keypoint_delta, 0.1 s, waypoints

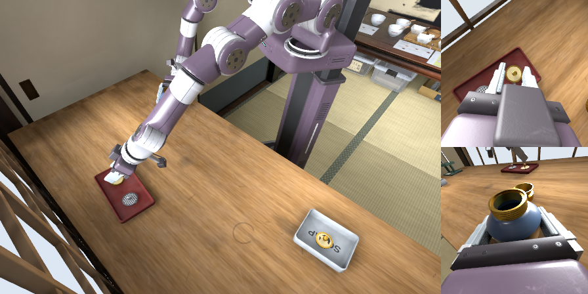R -183 665 825, -13 28 -95, -99 1 14, 93. L -307 639 461, -65 76 5, 8 0 100, 38. Camera 694, 2 75 66, 100 -2 0

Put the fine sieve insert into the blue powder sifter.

R500501501490497501509498498 L496513506500501497504502497
